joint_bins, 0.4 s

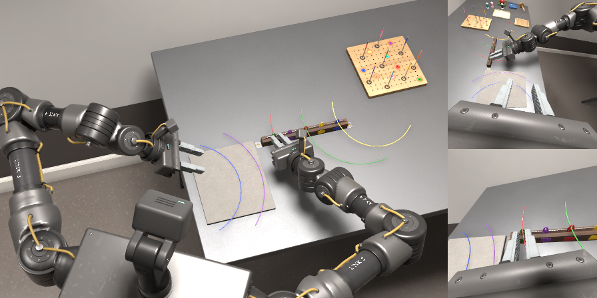R joints 76 42 -102 98 -5 -21 -95, 674 -138 859, 69 55 -47, 63 -78 0, 13. L joints 91 38 -70 137 -57 -12 -61, 437 29 1055, 28 -76 -59, -94 -34 0, 40. Torso joints 666. Base. Camera -308 -214 2483, 48 12 -87, 26 -96 2

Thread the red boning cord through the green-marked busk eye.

168 145 130 162 70 124 173 116 128 128 128 128 128 129 128 93 127 128 128 128
